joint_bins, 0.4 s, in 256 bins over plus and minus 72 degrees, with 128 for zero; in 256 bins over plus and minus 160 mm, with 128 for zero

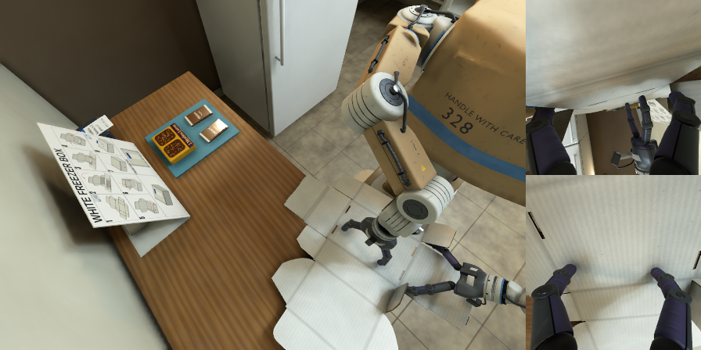R joints 100 -12 -114 74 -67 9 89, 403 -16 837, 9 0 -100, 3 100 0, 113, tips 0 -65 146, 0 65 146. L joints 55 58 -88 119 -23 -5 -51, 334 119 823, 22 -76 -61, 97 10 21, 126, tips 0 88 137, 0 -89 137. Torso joints 467. Base. Camera 667 -76 1574, -25 -38 -89, -73 67 -8

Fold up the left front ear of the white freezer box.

128 128 128 128 128 128 128 225 128 126 128 128 131 128 128 131 128 131 127 127 128 255 128 127 129 128 129 129 128 128 128 128
